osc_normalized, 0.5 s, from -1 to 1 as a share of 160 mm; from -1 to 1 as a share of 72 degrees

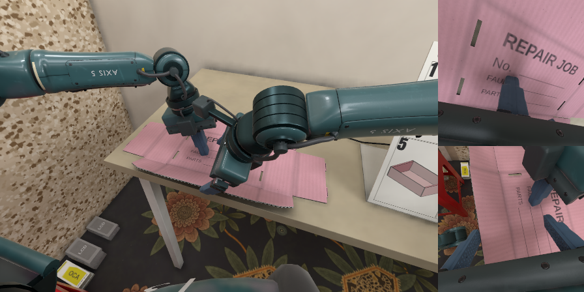R 382 119 53, 27 49 -83, 95 -1 31, 101. L 455 172 15, 2 -27 -96, 18 -95 26, 0. Base. Head 17 42. Camera 106 24 370, 71 22 -67, 30 -95 0

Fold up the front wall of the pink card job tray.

[0.409, -0.016, 0.044, 0.006, 0.192, -0.002, -0.82, 0.000, 0.000, 0.000, 0.000, 0.000, 0.000, 0.99, 0.000, 0.000, 0.000, 0.000, 0.000]
